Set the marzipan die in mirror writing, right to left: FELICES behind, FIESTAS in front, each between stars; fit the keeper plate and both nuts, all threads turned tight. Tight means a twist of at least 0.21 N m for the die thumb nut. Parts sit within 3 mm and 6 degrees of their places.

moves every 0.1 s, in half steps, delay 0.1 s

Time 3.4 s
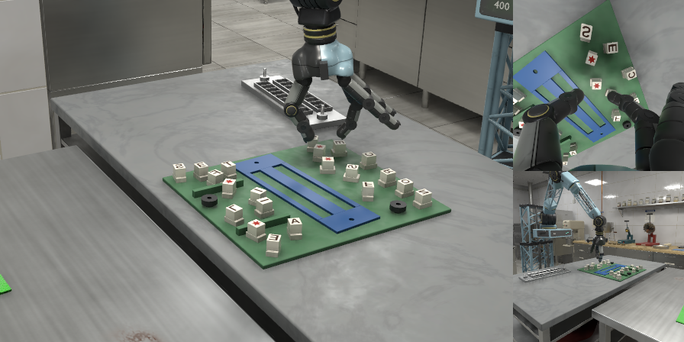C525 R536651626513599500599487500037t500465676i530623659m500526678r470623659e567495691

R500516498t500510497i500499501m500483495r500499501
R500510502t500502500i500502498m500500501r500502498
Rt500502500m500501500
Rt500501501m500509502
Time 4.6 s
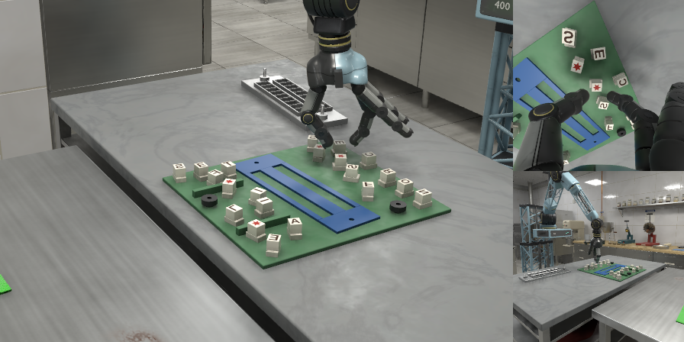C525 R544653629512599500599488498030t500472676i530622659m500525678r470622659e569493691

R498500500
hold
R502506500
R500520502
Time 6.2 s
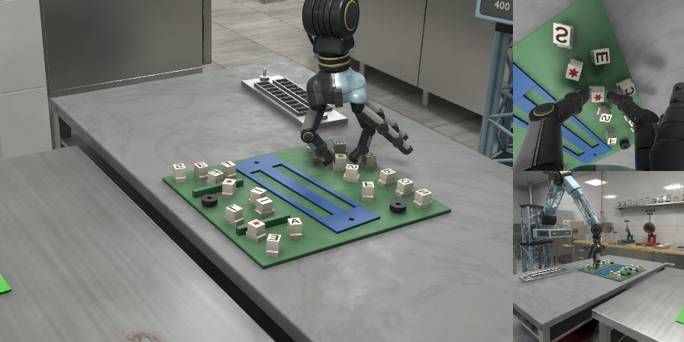C525 R544663630513599500599487499026t500474676i530624657m500523678r470624657e565499688

Rt500504500m500495500
Rt500504500m500497500
Rt500504500
Rt500505499i500499501m500491497r500499501
Rt500513495i500493506m500478490r500494506
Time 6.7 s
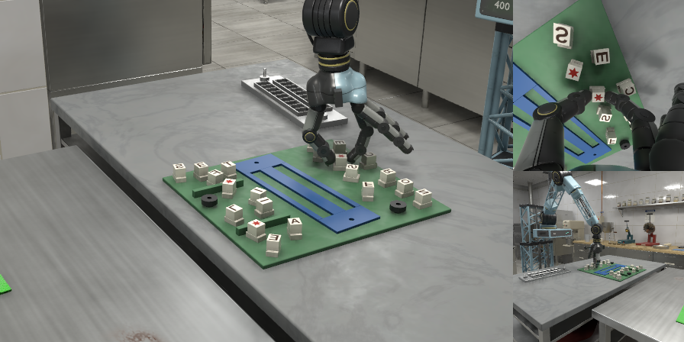C525 R544663630513599500599487499019t500477676i530624657m500519678r470624657e565499688

Rt500519491m500468484r500493506
Rt500517493i500492506m500474488r500492506
Ri500492506m500475489r500492506
Ri500492506r500492506
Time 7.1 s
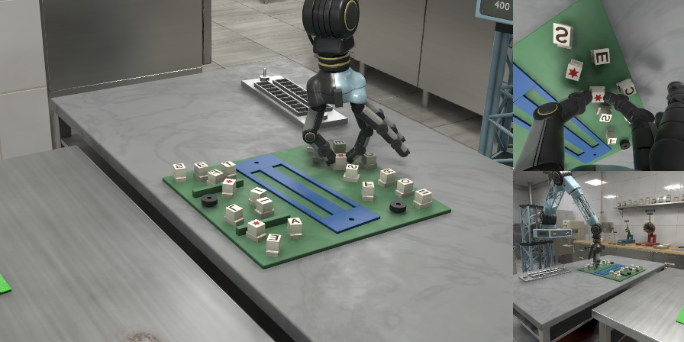C525 R544663630513599500599487499016t500478675i530616664m500517677r470616664e565499688

R500498500i500492505r500492505
Ri500492505r500492505
R500488500i500492505r500492505
R500474500t500515494i500492505r500492505
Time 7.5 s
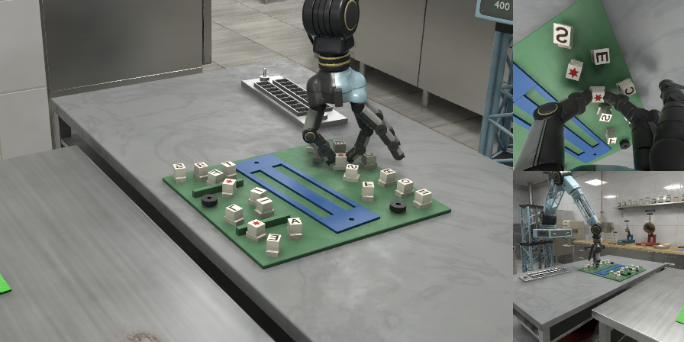C525 R544662630513599500599487499016t500478675i530606670m500517677r470606670e565499688

R498444510500510500500i500492505r500492505
R493412521500522500500i500493504m500476490r500494503
R483416551500538500500
R470452587500554500500
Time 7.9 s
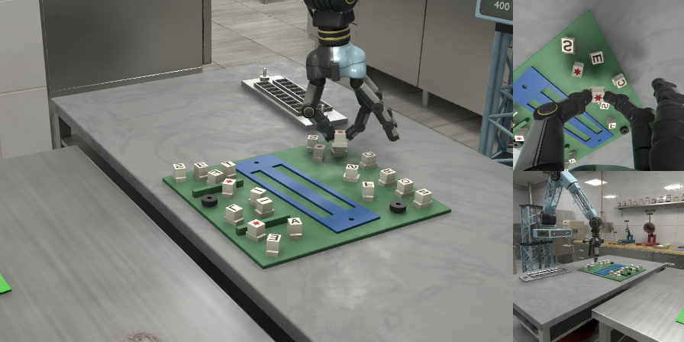C525 R542647635512599498598488483016t500478675i530598675m500518677r470598675e572487696

R460482609500566500500r500497501
R458494615500574498500r500497501
R460496616500578498500
R460496616500582500500
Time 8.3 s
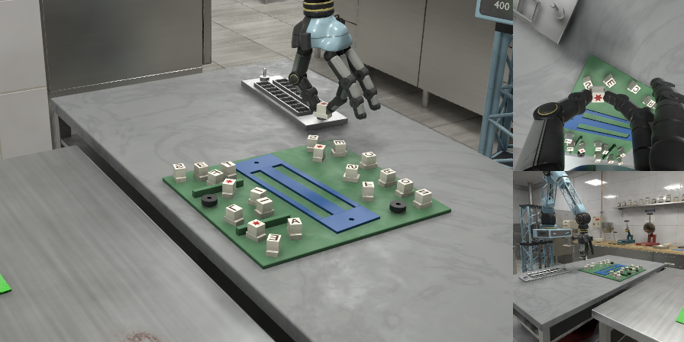C525 R534644659509599492575488435016t500478675i530597676m500518677r470595676e576481709

R460498616500586500500
R461496614500588500500
R463496614502588499500
R463496614502588499500
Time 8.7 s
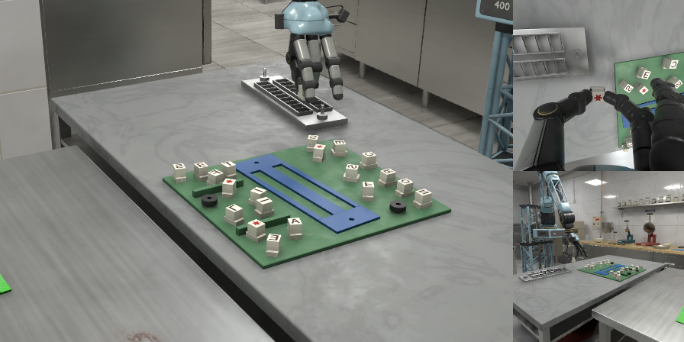C525 R526644684503599488519488403016t500478675i530597676m500518677r470595676e580477718

R461496614502586500500
R461496614502584500500
R461496614502582500500
R461496612502580500500
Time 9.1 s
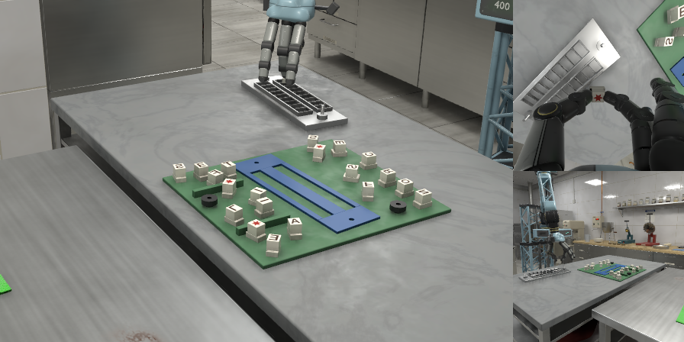C525 R517643709496599489457488411016t500478675i530597676m500518677r470595676e581476724

R461498612502574500500
R461498612501568502500e491508510
R463500606501558502500e487512511
R468506595502546500500e483518516
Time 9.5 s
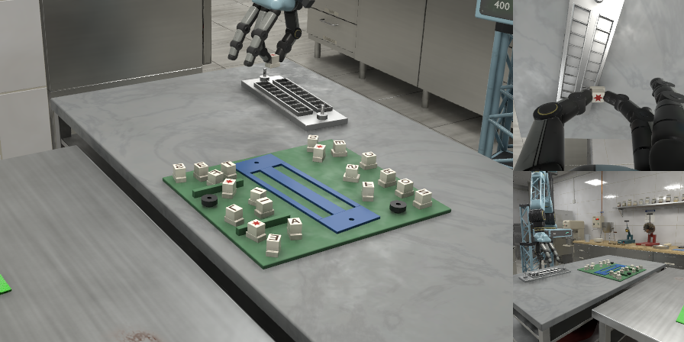C525 R509642733490599493418488444016t500478675i530597676m500518677r470595676e580478727

R476518570502528500500e479524517
R485532542e475528516
R494534517e478524513
R497522505e486514507
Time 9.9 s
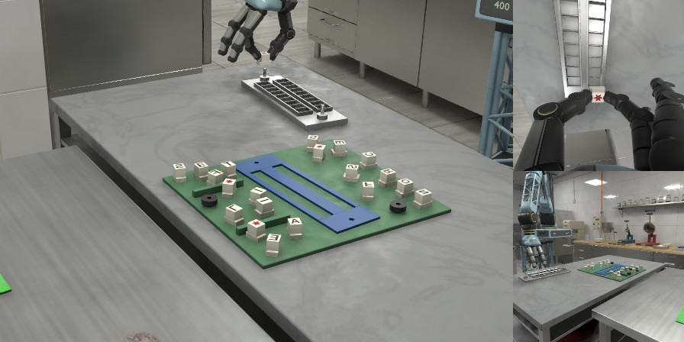C525 R505648744490599495412488455016t500478675i530597676m500518677r470595676e575483731

R500510500500500500500e494506500
Re498500500
hold
hold
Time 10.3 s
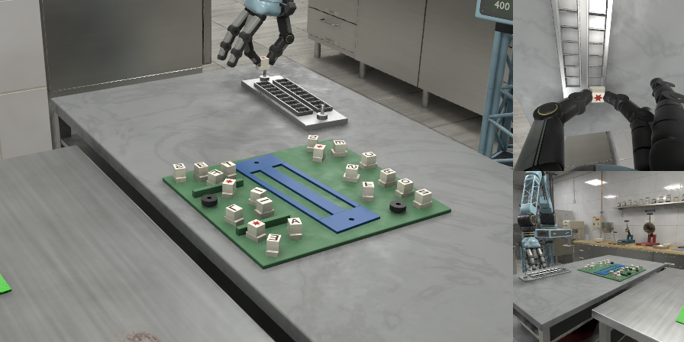C525 R505649744490599495412488455016t500478675i530597676m500518677r470595676e574484731

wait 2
R500502498
R500506498
R503510497500500498500
R502512499
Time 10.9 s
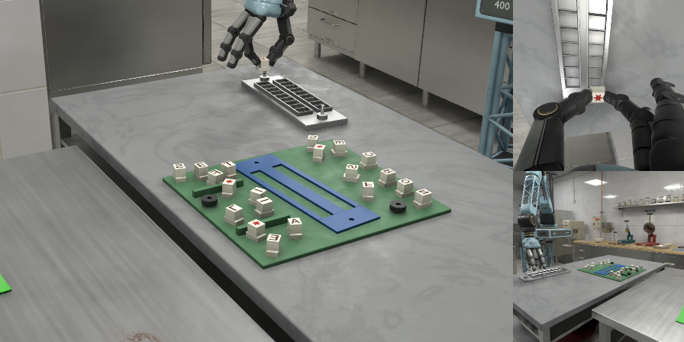C525 R506651743490599495412489455016t500478675i530597676m500518677r470595676e573485731

R500512498500502498500
R502510499
R502510499500500498500
R502510500
